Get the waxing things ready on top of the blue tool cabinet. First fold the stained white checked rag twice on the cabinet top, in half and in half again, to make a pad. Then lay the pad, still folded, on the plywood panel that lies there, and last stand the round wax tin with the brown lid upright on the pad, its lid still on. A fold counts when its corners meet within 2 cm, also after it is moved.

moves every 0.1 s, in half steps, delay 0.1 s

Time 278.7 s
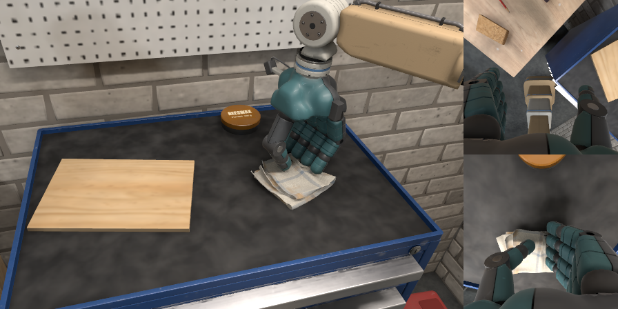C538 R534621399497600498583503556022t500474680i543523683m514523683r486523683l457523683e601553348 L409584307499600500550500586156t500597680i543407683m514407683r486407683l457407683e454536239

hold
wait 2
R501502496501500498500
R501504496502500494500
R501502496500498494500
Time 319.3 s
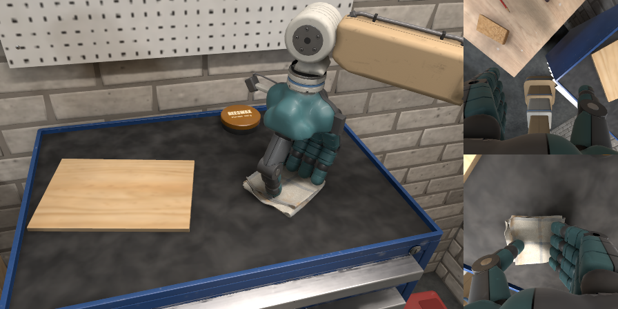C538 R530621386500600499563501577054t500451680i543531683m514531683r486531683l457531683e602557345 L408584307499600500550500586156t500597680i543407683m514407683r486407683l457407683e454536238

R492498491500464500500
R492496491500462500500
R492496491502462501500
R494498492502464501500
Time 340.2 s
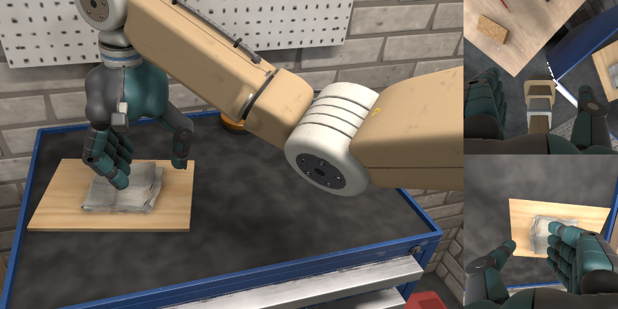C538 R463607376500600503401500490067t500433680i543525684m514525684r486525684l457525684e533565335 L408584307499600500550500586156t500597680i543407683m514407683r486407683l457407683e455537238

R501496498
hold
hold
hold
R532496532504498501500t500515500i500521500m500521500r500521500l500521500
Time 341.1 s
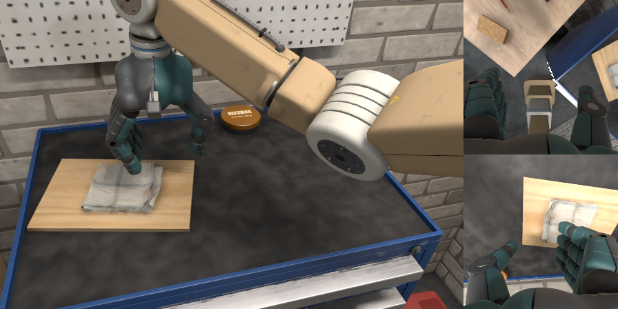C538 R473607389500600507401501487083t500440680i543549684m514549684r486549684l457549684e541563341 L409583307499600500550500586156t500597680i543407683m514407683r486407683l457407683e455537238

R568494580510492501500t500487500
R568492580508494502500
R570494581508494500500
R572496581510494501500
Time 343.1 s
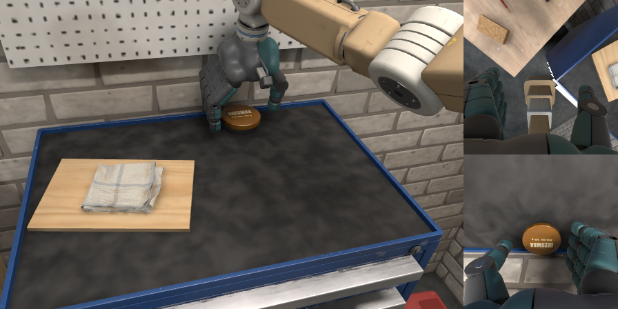C538 R509616436496598519403501475121t500425681i543572683m514572683r486572683l457572683e559550354 L408584307499600500550500586156t500597680i543407683m514407683r486407683l457407683e455538238

R502502494500500500500
hold
hold
hold
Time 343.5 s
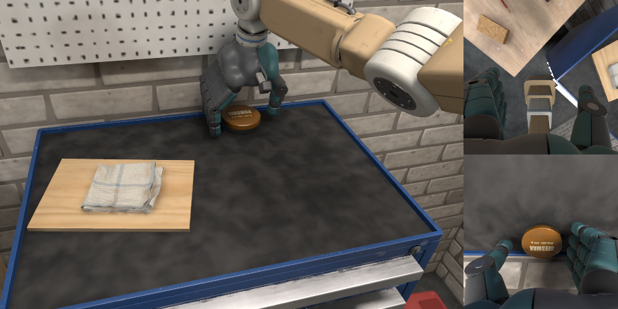C538 R509618437496598518403501475121t500425681i543572683m514572683r486572683l457572683e558550354 L409584307499600500550500586156t500597680i543407683m514407683r486407683l457407683e455538238

R504496493
R506498493500500500500
R506502495
R504502495
R502502492
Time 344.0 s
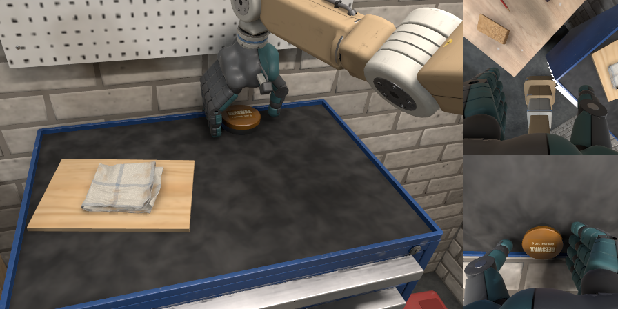C538 R509619437497598518403501475121t500425681i543572683m514572683r486572683l457572683e557550354 L409583307499600500550500586156t500597680i543407683m514407683r486407683l457407683e455538238

R502502492
R502494492 L503496490
hold
hold
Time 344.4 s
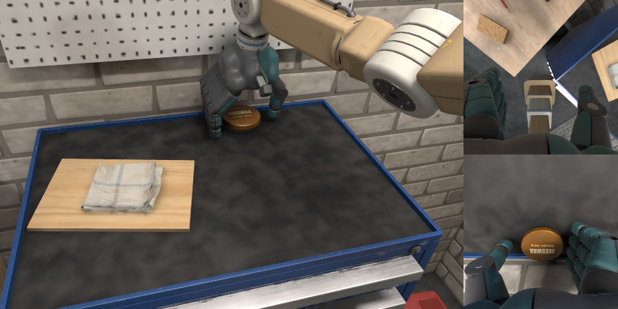C538 R509620436496598518403501475121t500425681i543572683m514572683r486572683l457572683e557550354 L409583306499600500550500586156t500597680i543407683m514407683r486407683l457407683e455538238

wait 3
R504494495i500499500m500499500r500499500l500499500
R504492495500500500500t500506500i500494500m500494500r500494500l500494500
Rt500511500i500488500m500488500r500488500l500488500
R504492495t500512500i500488500m500488500r500488500l500488500
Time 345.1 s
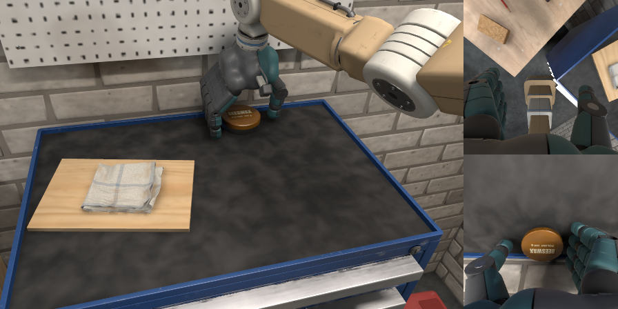C538 R509620436497598518403501475119t500426681i543570683m514570683r486570683l457570683e557550354 L408583306499600500550500586156t500597680i543407683m514407683r486407683l457407683e454538238

Rt500511500i500488500m500488500r500488500l500488500
Rt500511500i500488500m500488500r500488500l500488500
Rt500512500i500488500m500488500r500499500l500488500
Rt500512500i500488500m500488500r500503500l500488500
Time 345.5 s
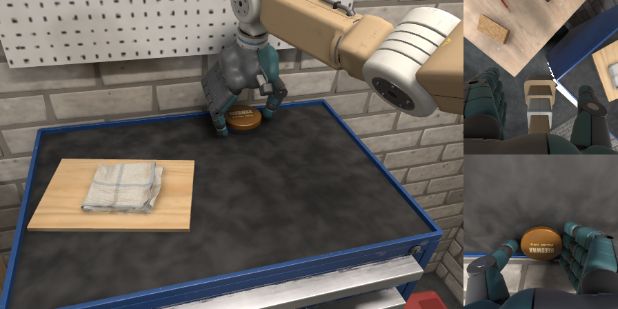C538 R509620437497598518403501475091t500438681i543555683m514555683r486556683l457555683e557550354 L408583306499600500550500586156t500597680i543407683m514407683r486407683l457407683e454538238

Rt500502500i500499500m500500499r500499500l500499500
Rt500507500i500498500m500498500r500498500l500498500
Rt500513500i500496500m500496500r500496500l500496500
hold
Rt500514499i500494500m500494500r500494500l500494500
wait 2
L504496495
hold
R502492492
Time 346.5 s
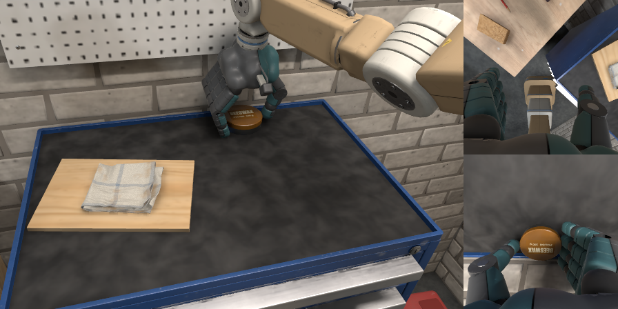C538 R509620437496598518403501475086t500441680i543553684m514553684r486553684l457553684e557550354 L408583306499600500550500586156t500597680i543407683m514407683r486407683l457407683e454538238

R500492492
hold
hold
hold
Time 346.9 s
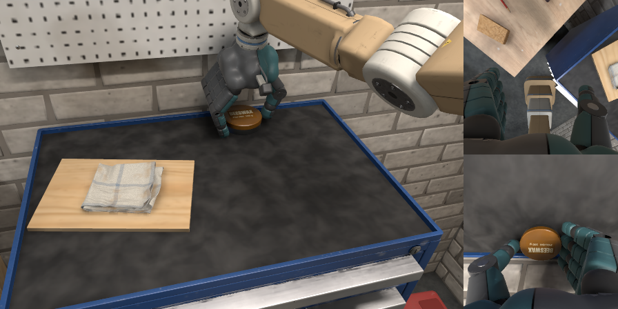C538 R509620436497598518403501475086t500441680i543553684m514553684r486553684l457553684e557550354 L408583306499600500550500586156t500597680i543407683m514407683r486407683l457407683e454538238

R497454482
R487420467
R469430449
R451466432 L505496491
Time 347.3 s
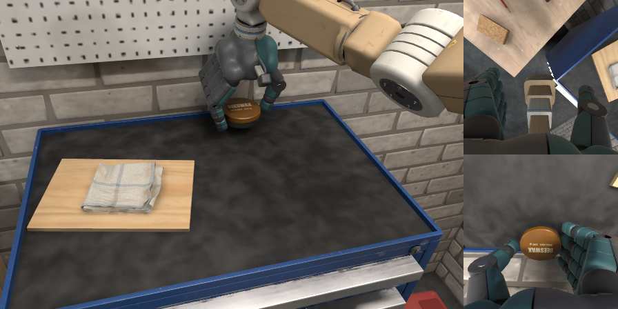C538 R507611434496598518403501475086t500441680i543553684m514553684r486553684l457553684e561550354 L408584307499600500550500586156t500597680i543407683m514407683r486407683l457407683e454538238

R439484424
R436492421
R438494421
R439494422
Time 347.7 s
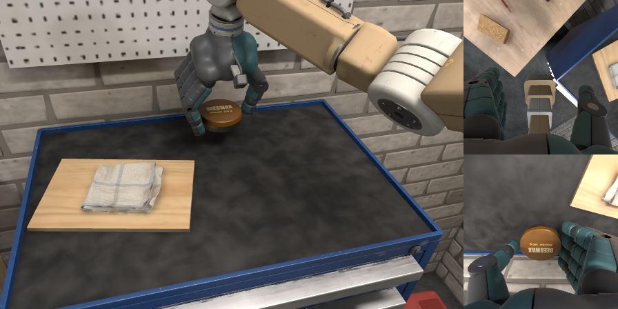C538 R494607418496598518403501475086t500441680i543553684m514553684r486553684l457553684e558556351 L408584306499600500550500586156t500597680i543407683m514407683r486407683l457407683e454538238

R439492422
R439492424
R437494423
R436494421
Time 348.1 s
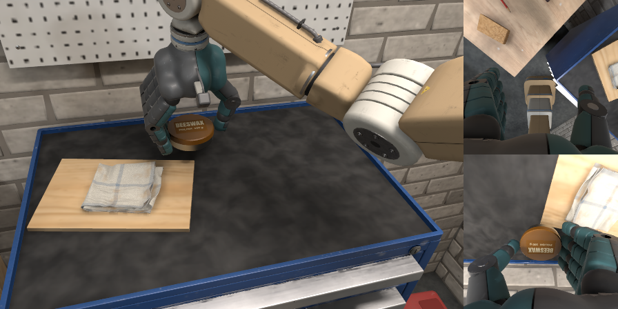C538 R481607402497598518403501475086t500441680i543553684m514553684r486553684l457553684e550563345 L408583306499600500550500586156t500597680i543407683m514407683r486407683l457407683e455538238

R438494421500500500500
R438494426
R444494429
R448494435
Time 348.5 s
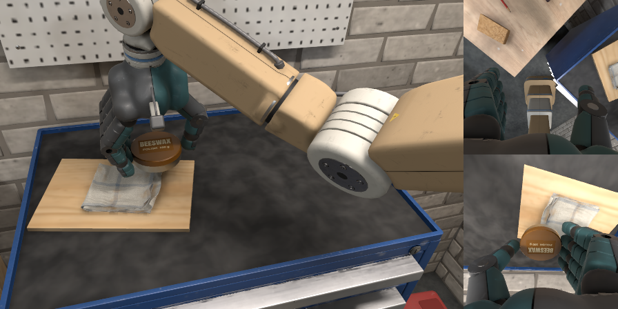C538 R466607385497598519403502476086t500441680i543553684m514553684r486553684l457553684e538568336 L408584306499600500550500586156t500597680i543407683m514407683r486407683l457407683e455538238

R465504450
R478514469
R490520485
R500518494
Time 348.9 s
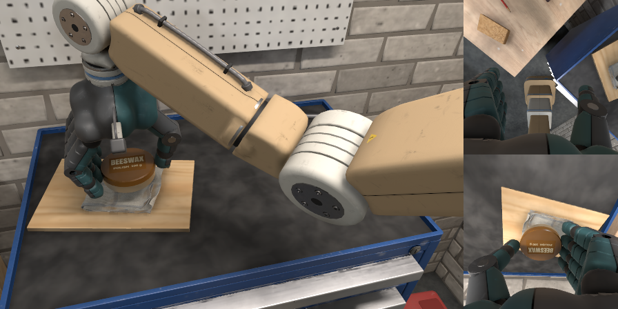C538 R457609375497598518403502475086t500441680i543553684m514553684r486553684l457553684e530571328 L408583306499600500550500586156t500597680i543407683m514407683r486407683l457407683e455538238

R503508497
hold
hold
hold
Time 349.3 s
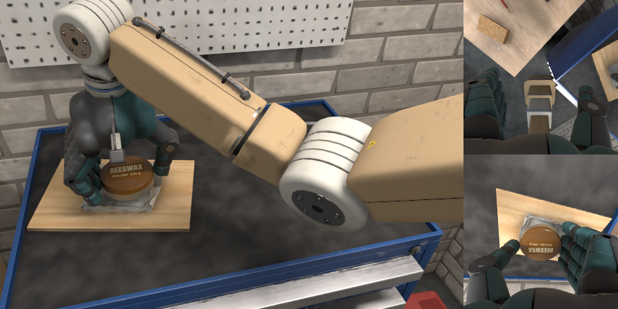C538 R457612375497598518403501475086t500441680i543553684m514553684r486553684l457553684e531572327 L409583306499600500550500586156t500597680i543407683m514407683r486407683l457407683e455538238

hold
R501498496
R501504496
R501506496
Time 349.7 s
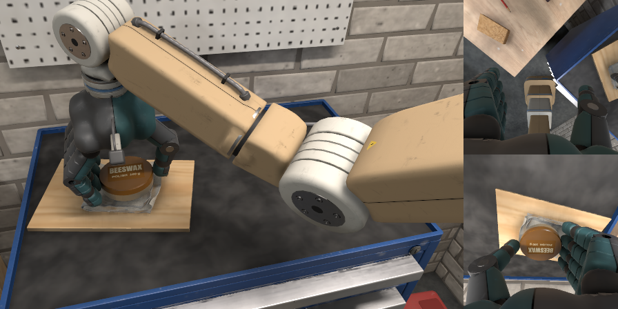C538 R457612374497598518403501475086t500441680i543553684m514553684r486553684l457553684e531572327 L408583306499600500550500586156t500597680i543407683m514407683r486407683l457407683e455538238

R501506496
R501506496
R503504497
R503504497
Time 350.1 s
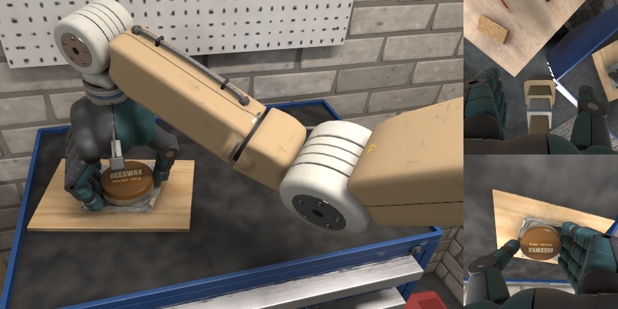C538 R457615374497598518403501475086t500441680i543553684m514553684r486553684l457553684e531573327 L408583306499600500550500586156t500597680i543407683m514407683r486407683l457407683e455538238

R501504496
R501502496
R501502496
R501494496
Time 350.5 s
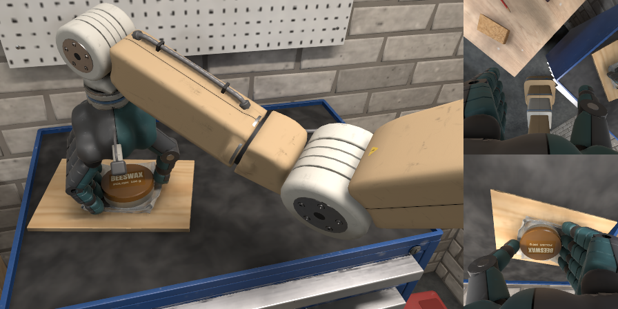C538 R457616374497598518403501475086t500441680i543553684m514553684r486553684l457553684e531573326 L409583306499600500550500586156t500597680i543407683m514407683r486407683l457407683e455538238

hold
L504496495
R503496497
hold
hold
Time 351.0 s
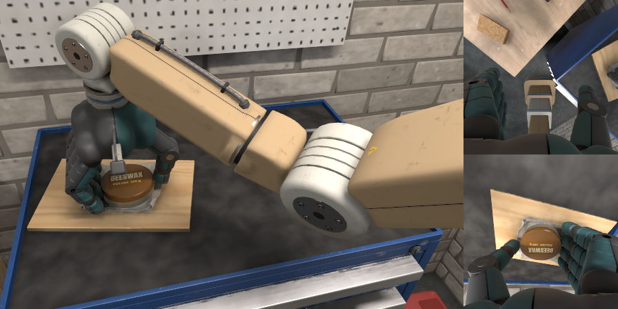C538 R457616374497598518403501475086t500441680i543553684m514553684r486553684l457553684e531573326 L408583306499600500550500586156t500597680i543407683m514407683r486407683l457407683e455537238

Rt500512500
Rt500505500i500498500m500498500r500498500l500498500
Rt500499500i500501500m500501500r500501500l500501500
Rt500499500i500501500m500501500l500501500
R501496496t500498500i500502500m500502500r500502500l500502500
Rt500498500i500502500m500502500r500503500l500502500
Rt500496500i500505500m500505500r500505500l500505500
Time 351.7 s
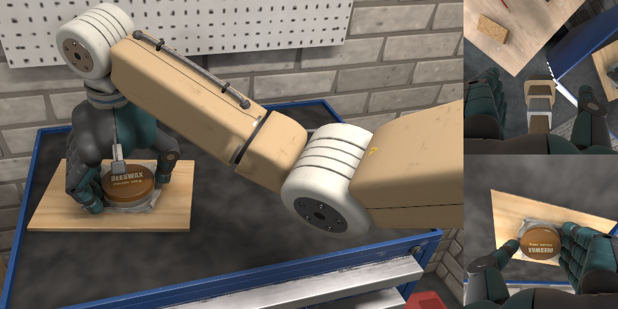C538 R457616374497598518403501475090t500439680i543555684m514555684r486555684l457555684e531573326 L409583306499600500550500586156t500597680i543407683m514407683r486407683l457407683e455538238

Rt500490500i500511500m500511500r500512500l500511500
Rt500491500i500511500m500511500l500511500
hold
hold
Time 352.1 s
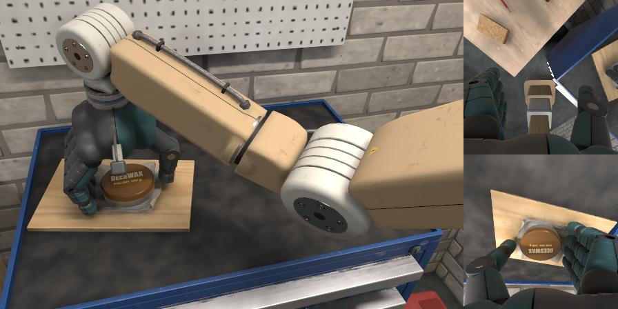C538 R457616374497598518403501475108t500432680i543565684m514565684r486565684l457565684e531573326 L409583306499600500550500586156t500597680i543407683m514407683r486407683l457407683e455538238

hold
Rt500499500
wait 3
R503494497
R503470497
R504438495
R504428485498500506500
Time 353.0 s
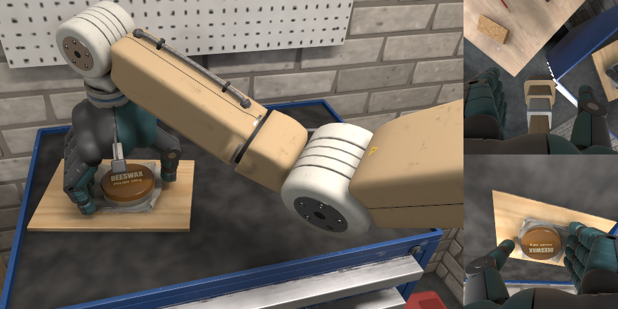C538 R457614374497598518403501475111t500430680i543567684m514567684r486567684l457567684e531573327 L409583306499600500550500586156t500597680i543407683m514407683r486407683l457407683e455538238

R512436474497500512500
R520446466494500519500
R523452457493500525500
R527450452492500527500
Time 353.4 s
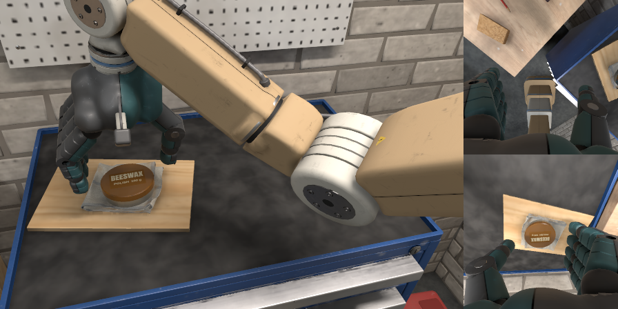C538 R459600370488598516403492475111t500430680i543567684m514567684r486567684l457567684e536572331 L408583306499600500550500586156t500597680i543407683m514407683r486407683l457407683e455538238

R527452452493500525500
R516468465493500517500
R504488485
R500496494
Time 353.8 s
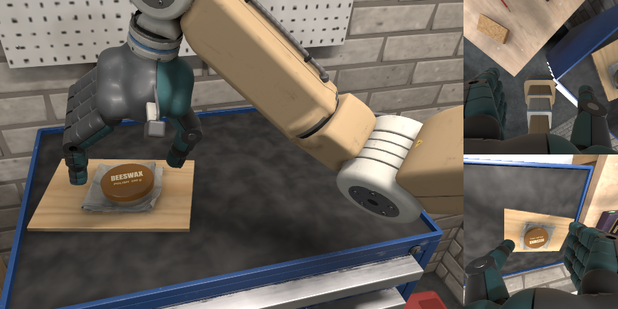C538 R464591361470595512407474476111t500430680i543567684m514567684r486567684l457567684e549575334 L409583306499600500550500586156t500597680i543407683m514407683r486407683l457407683e455537238

hold
hold
hold
hold
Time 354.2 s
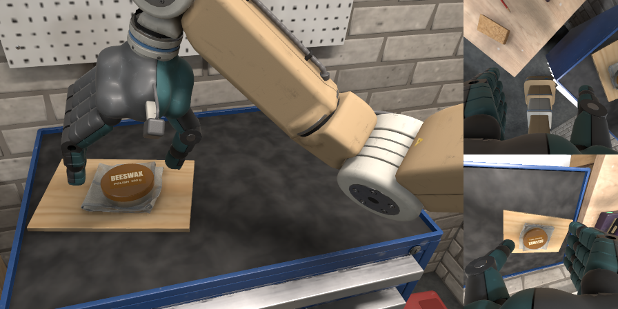C538 R464591361470595511407474476111t500430680i543567684m514567684r486567684l457567684e549574335 L408583306499600500550500586156t500597680i543407683m514407683r486407683l457407683e455537238

hold
hold
hold
hold
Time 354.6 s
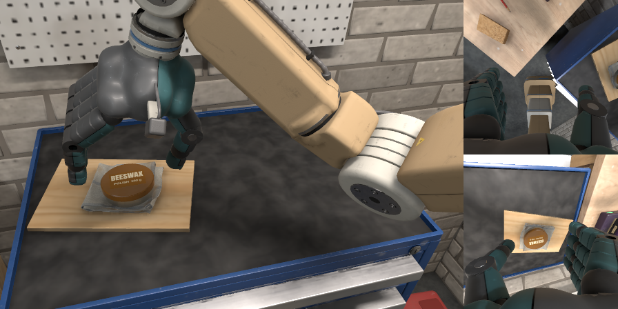C538 R464591361470595511407474476111t500430680i543567684m514567684r486567684l457567684e549574335 L409583306499600500550500586156t500597680i543407683m514407683r486407683l457407683e455537238

hold
hold
hold
hold
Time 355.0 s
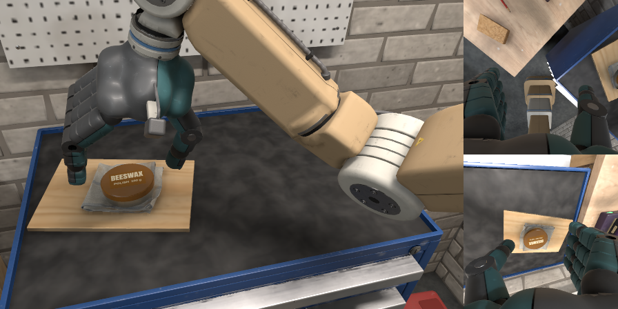C538 R464591361470595511407474476111t500430680i543567684m514567684r486567684l457567684e549574335 L409583306499600500550500586156t500597680i543407683m514407683r486407683l457407683e455537238

hold
hold
hold
hold
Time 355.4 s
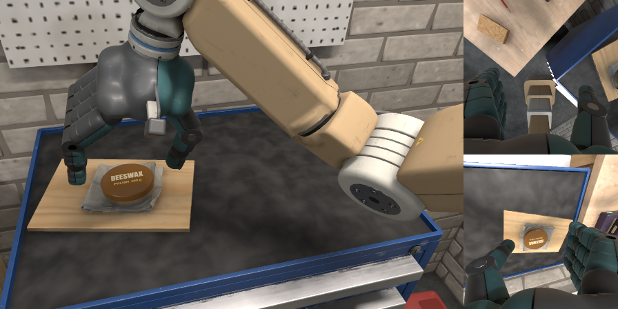C538 R464591361470595511407474476111t500430680i543567684m514567684r486567684l457567684e549574335 L409583306499600500550500586156t500597680i543407683m514407683r486407683l457407683e455537238

done
